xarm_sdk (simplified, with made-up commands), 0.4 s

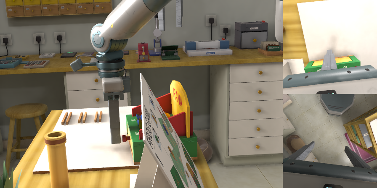R 600 -36 249, 0 0 -100, 0 100 0, 128. L 342 676 38, 0 0 -100, 66 -75 0, 0. Base. Camera -269 1406 406, 56 -78 -26, -82 -57 -4
right.set_servo_cartesian([600.0, -36.3, 249.1, -179.9, -0.1, 180.0])
right.set_gripper_position(850)
left.set_servo_cartesian([342.3, 675.8, 37.9, -180.0, 0.2, 41.6])
left.set_gripper_position(0)
base.move(0.0, 0.0, 0.0)

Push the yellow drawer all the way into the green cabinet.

right.set_servo_cartesian([600.1, -36.3, 249.1, -179.9, -0.1, 180.0])
left.set_servo_cartesian([356.0, 687.1, 114.8, -180.0, 0.3, 41.6])
left.set_gripper_position(266)
